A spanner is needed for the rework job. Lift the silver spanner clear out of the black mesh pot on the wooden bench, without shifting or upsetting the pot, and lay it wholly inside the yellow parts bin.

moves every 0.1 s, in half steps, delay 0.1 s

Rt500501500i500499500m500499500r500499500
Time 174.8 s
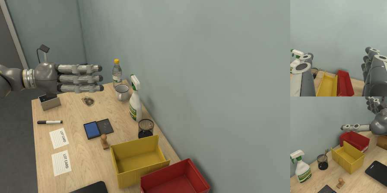C539 R460599401595507531531461413152t500408676i530590678m500590678r470590678e334536328

R504510502496500505500t500509500i500491500m500491500r500491500
R507524507490498511500t500512500i500488500m500488500r500488500
R513538513482498516500t500511499i500489499m500489499r500489499
R520550516475498520500t500508499i500490499m500490499r500490499
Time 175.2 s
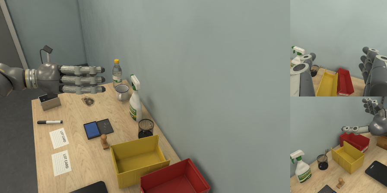C539 R461603402594514531534458416139t500417677i530580679m500580679r470580679e334536329

R522556519472496523500t500507500i500489500m500489500r500489500
R523558521470496519500t500506500i500488500m500488500r500488500
R523556521468496517500t500507500i500488500m500488500r500488500
R523556521467494516500t500507499i500488500m500488500r500488500
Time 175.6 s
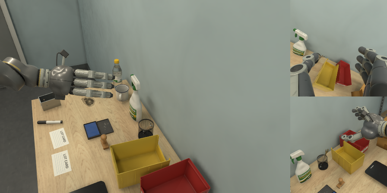C539 R466616407590534527543446427118t500425676i530566678m500566678r470566678e340537334

R522554519467492511500t500508499i500488500m500488500r500488500
R522554519466492510500t500509499i500488500m500488500r500488500
R523552521465492508500t500510500i500488500m500488500r500488500
R523550521465492508500t500510500i500488500m500488500r500488500
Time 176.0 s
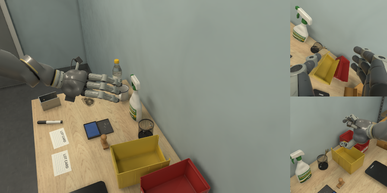C539 R471629411585549521552434445094t500434676i530552678m500552678r470552678e349540342

R523548518464490506500t500511500i500488500m500488500r500488500
R523548518465490505500t500511500i500488500m500488500r500488500
R522546519465490505500t500511500i500495500m500495500r500495500
R523544521464488503500t500512500i500495500m500495500r500495500
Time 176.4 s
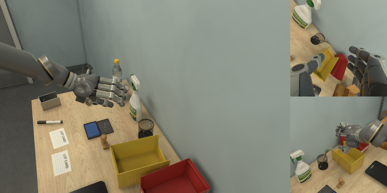C539 R476640416581557513558425468069t500446676i530538678m500538678r470538678e358545351

R524544520466488502500t500512500i500497500m500497500r500497500
R523544518466488502500t500512500i500497500m500497500r500497500
R523542518466486502500t500502500i500498500m500498500r500498500
R523540518466486502500t500510498i500493499m500493499r500493499
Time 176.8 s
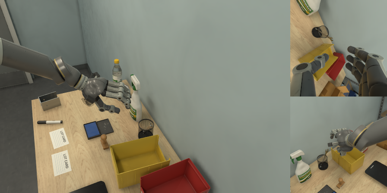C539 R482650420579562504562422495053t500459676i530535678m500535678r470535678e367551360

R523540518466488502500t500502500i500499500m500499500r500499500
R524540520466488502500t500510498i500496499m500496499r500496499
R524538520468486501500t500501500i500503500m500503500r500503500
R525536517468486501500t500501500
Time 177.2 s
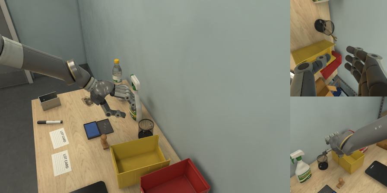C539 R487659424577563495563425521043t500465675i530531678m500531678r470531678e376560367

R525536517467486504500
R524536520467486504500t500499501e528550534
R526536519467488504500e525552536
R525534522467488504500
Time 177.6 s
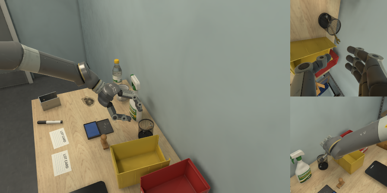C539 R493668428576564487561436546046t500464675i530534678m500534678r470534678e383570374

R527532521467486504500
R526534519467486504500
R526534519467486504500
R527534521468486506500
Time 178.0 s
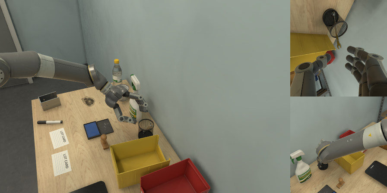C539 R499675432575562478558453567047t500464676i530534678m500534678r470534678e390584380

R526528519473490505500
R520520513479492504500
R510510508487494501500
hold
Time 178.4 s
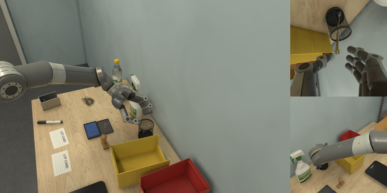C539 R504681436574561471554470578047t500464676i530534678m500534678r470534678e394599386

R500500500
hold
hold
R503510498t500505500i500496500m500496500r500496500
R511526498
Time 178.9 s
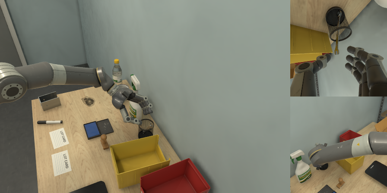C539 R504681436575560471554471579047t500464676i530534678m500534678r470534678e395600386

R518538496
R525544494t500505500i500496500m500496500r500496500
R525538494502500499500t500505500i500496500m500496500r500496500
R522530493
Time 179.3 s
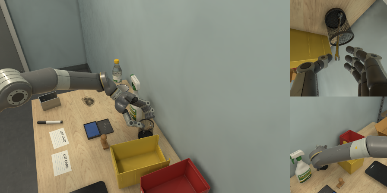C539 R508689435574560471554471579037t500469676i530530678m500530678r470530678e397607387

R519520493t500504500i500496500m500496500r500496500
R513514494t500504500i500496500m500496500r500496500
R507506496t500504500
Rt500504500i500496500m500496500r500496500
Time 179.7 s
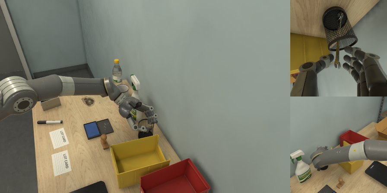C539 R512694434575560471554470579028t500474676i530525678m500525678r470525678e399613387

Rt500504500i500496500m500496500r500496500
R500500500t500504500
Rt500504500i500496500m500496500r500496500
Rt500504500i500496500m500496500r500496500
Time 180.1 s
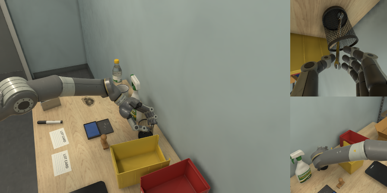C539 R513694434575560472554470579019t500478676i530521678m500521678r470521678e399614387

Rt500504500
Rt500504500i500496500m500496500r500496500
Rt500504500i500496500m500496500r500496500
Rt500504500
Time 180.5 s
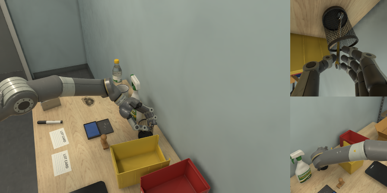C539 R513694434575560472554470579011t500483676i530517678m500517678r470517678e399614387

Rt500504500i500496500m500496500r500496500
Rt500504500i500496500m500496500r500496500
Rt500504500m500496500
R501488494t500499500i500499500m500501500r500496500
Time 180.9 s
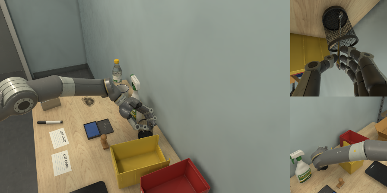C539 R513694434575560472554470579003t500486676i530512678m500513678r470512678e399614387

R503472489503502501500t500505498i500498499m500498499r500498499
R504450481511508503500t500514493i500494497m500493497r500494497
R505434473517518504500t500523489i500489496m500489496r500491496
R501432468522524505500t500522489i500490496m500487495r500491496
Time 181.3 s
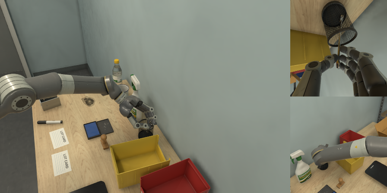C539 R513689432574562472556468576001t500488675i530510677m500512678r470510677e400608384

R497444469527524505500m500485494r500491496e501452476
R498452466528526506500i500491496r500490496e500456474
R495458470526526507500
R494464471526526507500
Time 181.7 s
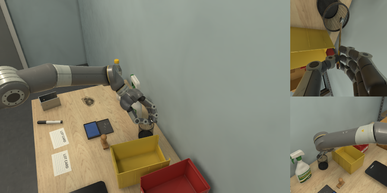C539 R513676425566570471570457557000t500491674i530508677m500513678r470509677e400598378

R492470472528526506500
R492474472527526505500
R489478471525526506500e509474461
R489482471526526507500e513476454
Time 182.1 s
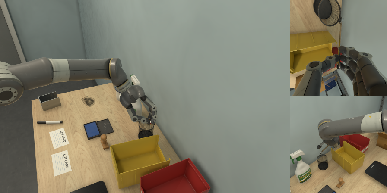C539 R511669419557578475581451532000t500491674i530508677m500513678r470509677e401590372

R489484471528526506500e513474449
R486488471528526506500e510474449
R486492474528526506500e511476446
R486496474528524506500e511476446
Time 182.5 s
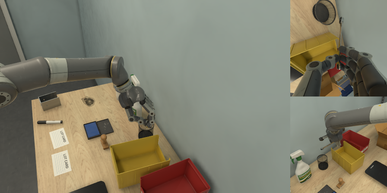C539 R508666413549585481587451505000t500491674i530508677m500513678r470509677e403584361

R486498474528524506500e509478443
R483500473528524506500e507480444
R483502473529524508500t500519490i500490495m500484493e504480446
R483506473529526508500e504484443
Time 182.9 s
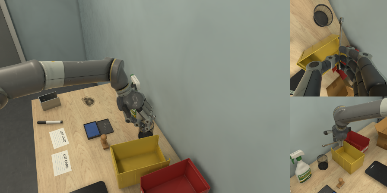C539 R505666407543590491587456479000t500491674i530508677m500513678r470509677e405579348

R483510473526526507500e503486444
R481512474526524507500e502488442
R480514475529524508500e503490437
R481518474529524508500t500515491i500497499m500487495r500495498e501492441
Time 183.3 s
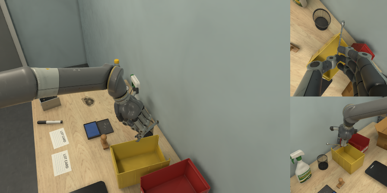C539 R500668402537593502583468454000t500496672i530502673m500511677r470503674e405576336

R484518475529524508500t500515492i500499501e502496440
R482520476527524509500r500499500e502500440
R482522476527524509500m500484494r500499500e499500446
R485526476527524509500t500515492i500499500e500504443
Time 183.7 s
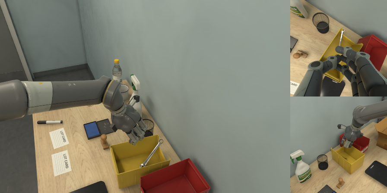C539 R496672397533593515573485434000t500497672i530499673m500514678r470499673e405574322

R486526478527524509500m500483494r500499500e504512439
R487522480524520508500t500512493i500500501m500485495r500500501
R492518484519516507500t500507496i500503502m500488496r500503502
R495510492510510505500t500501499i500506503m500491498r500506503
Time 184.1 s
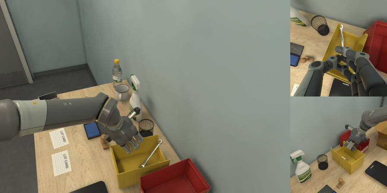C539 R493677392532591528560504420000t500498672i530498673m500514679r470498673e405575311

Rt500496501i500508503m500494499r500508503
Rt500494502i500507503m500496499r500507503
Rt500496501
hold
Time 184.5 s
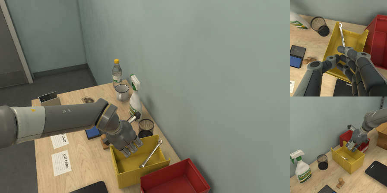C539 R493679391531590531557509418000t500493674i530506677m500513679r470505676e405576308

R513508506500494496500t500497500i500503500m500499499r500503500
R532520513497486492500t500491501i500508501m500505500r500508501
R546532521496482490500t500485501i500514501m500511500r500514501
R551538525494478487500t500485501i500513500m500512500r500513500
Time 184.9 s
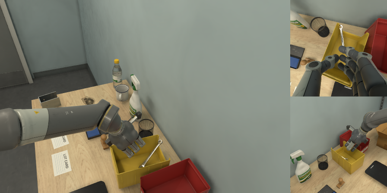C539 R496681392532589532561506421001t500488674i530510678m500512678r470510677e408579309

R548544524493476485500i500509500r500509500
R545550519495476484500m500504500
R538558516495476484500t500498500m500501500
R532564513495478484500
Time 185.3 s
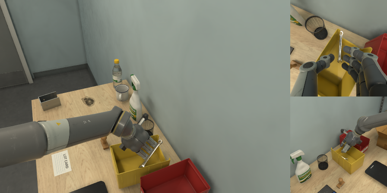C539 R507691398534588533574496433026t500475675i530522678m500524678r470522678e416593312

R522562510497484488500t500501500m500499500
R515560505
R508552502
R504542502500500500500
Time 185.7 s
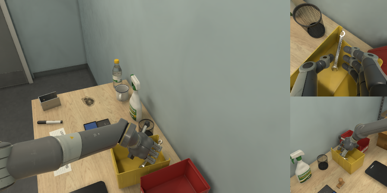C539 R512704400537586535581489443025t500474675i530523678m500523678r470523678e421605314

R501532502
R500524500e502506511
R499512498e500498507
hold
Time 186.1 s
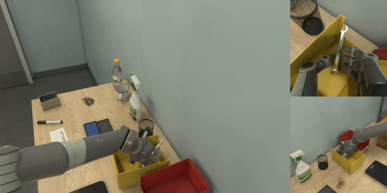C539 R513712400537586535581489443025t500475675i530523678m500523678r470523678e422609316

hold
hold
Ri500499500m500499500
R500500500504506507500t500504500i500495500m500495500r500495500
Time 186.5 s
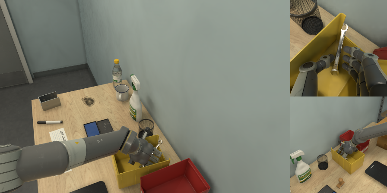C539 R513713400537586535581489443025t500475675i530523678m500523678r470523678e422609316

R500498500510510512500
R499498498511512514500i500495500m500495500
R499498498509512514500t500504500i500495500m500495500r500495500
R498500501505508508500t500504500i500495500m500495500r500495500
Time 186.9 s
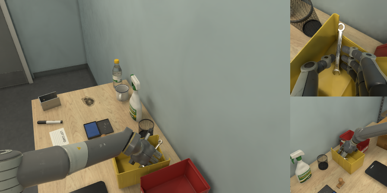C539 R513712400532587538577500436016t500478675i530518678m500518678r470518678e422612314

Ri500495500m500495500r500495500
Rt500504501i500495500m500494500r500495500
Rt500499501i500494500m500494500r500501500
Rt500502499i500498499m500499499r500499499
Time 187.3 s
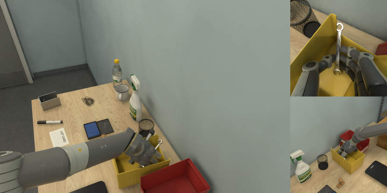C539 R513712400531587539575503434008t500481676i530513679m500513679r470513678e423613314

Rt500508496i500497498m500497498r500497498
Rt500513494i500496497m500496497r500494498
Rt500510496i500496498
R500500500501500502500t500504499i500498499m500497499r500497500
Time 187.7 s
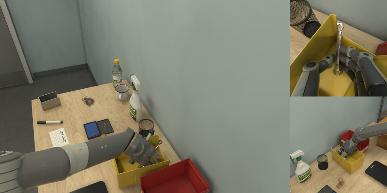C539 R513712400531587539575503434003t500485674i530511678m500511678r470512677e423613314

R499500498502508503500t500500501m500499500r500499500
R498498497506516506500t500499501i500499500
R494496494510522508500t500501500i500499500m500498500
R492494491511528510500t500502499i500498500r500497499
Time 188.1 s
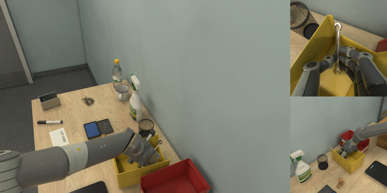C539 R512712399531586539570507429002t500485674i530510677m500510677r470512678e422612314

R486492490511528514500t500503499m500498499
R482490490512528516500t500503499m500498499r500497499
R475494487511526517500t500503499i500498499m500498499
R466500488508522521500t500504499m500497499r500498499
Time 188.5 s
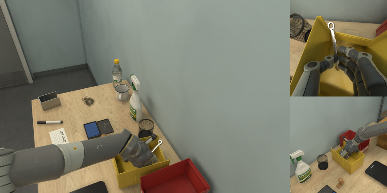C539 R509710397531586540551521417000t500488674i530508677m500509677r470509677e421607312

R462504488503514524500i500498499e498506478
R462510488498508527500t500500502i500499501m500498501r500499501e505528478
R468518487488504526500i500500502r500499502e508530502
R475520487480502524500t500501502e510528524
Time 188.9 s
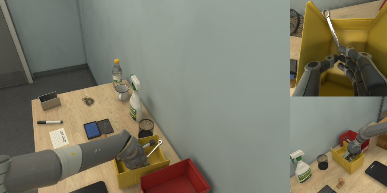C539 R500712394519590538537530412000t500488675i530507677m500509678r470508677e420607308

R482520490474502519500t500503501e512524542
R492516491472502513500t500502499i500499499m500497499
R499508494483500506500t500503499i500498500m500496499r500498500
Ri500499500
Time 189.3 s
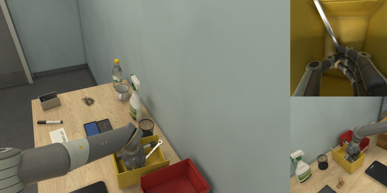C539 R497716392508597522533518407000t500489676i530506677m500509679r470507678e422612315

Rr500498499
hold
hold
R500500500
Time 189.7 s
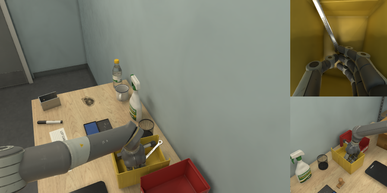C539 R497716392507598521533517407000t500489676i530505677m500509679r470505677e423612317

hold
R500498500503500501500t500502499i500501500r500501500
R500494504510498501500t500498500i500506501m500502499r500506501
R503490508517496501500t500492500i500512501m500508499r500512501
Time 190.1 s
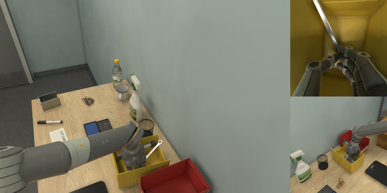C539 R497716392507597522533519408000t500489676i530505677m500509679r470505677e423612317

R509484511523492500500t500489500i500515501m500509499r500515501e502536454
R517482515524488497500t500490500i500511500m500510500e502550454
R526484515516480492500e504538483
R528488515506474487500e504526507
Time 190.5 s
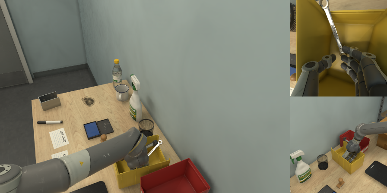C539 R500712395506592538541532415016t500479676i530519678m500518678r470519678e423619308

R528492515499474487500
R525496510494474487500
R524498508493474485500
R522502512495472484500
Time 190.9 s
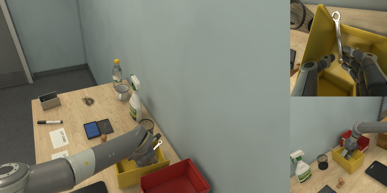C539 R506711398507592538561526425020t500477676i530521678m500521678r470521678e424624313

R522506512497472483500
R521510511498476485500
R515510509503486489500
R510510508505494492500
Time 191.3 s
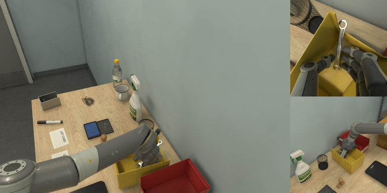C539 R511712400510592537577517438020t500477676i530521678m500521678r470521678e425628318

R504508502
R503502501502500499500
hold
hold
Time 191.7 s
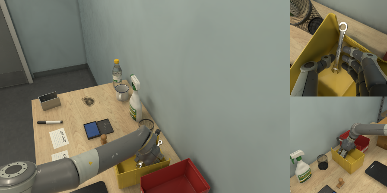C539 R512714401512591539578516440020t500477676i530521678m500521678r470521678e425630318

R500498496499512498500m500499500r500499500
R501500490499526498500t500504499i500498499m500497499r500497499
R500498488502532499500t500509497i500495498m500495498r500495498
R501500490503536498500t500513495i500493498m500493498r500493498
